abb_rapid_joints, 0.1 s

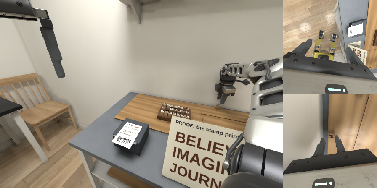R joints -19 108 -24 38 -52 67 81, 242 -808 81, 2 -26 -97, -69 70 -20, 32. L joints 128 10 -76 76 -55 115 -100, 341 5 356, 0 0 -100, 0 -100 0, 110. Torso joints 310. Base. Camera 112 -57 395, 71 -56 -43, -62 -78 0
T_ROB_R: MoveAbsJ [-18.9,108.4,-24.3,38.2,-52.1,67.0,81.4], vmax, fine, tool0;
T_ROB_R: g_MoveTo 31.9;
T_ROB_L: MoveAbsJ [128.0,9.7,-75.6,76.5,-54.8,115.5,-100.1], vmax, fine, tool0;
T_ROB_L: g_MoveTo 110.0;
Set_torso [310.1];
Set_base [0.0,0.0,0.0];

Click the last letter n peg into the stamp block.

T_ROB_R: MoveAbsJ [-20.3,107.7,-23.1,37.3,-52.1,66.3,80.9], vmax, fine, tool0;
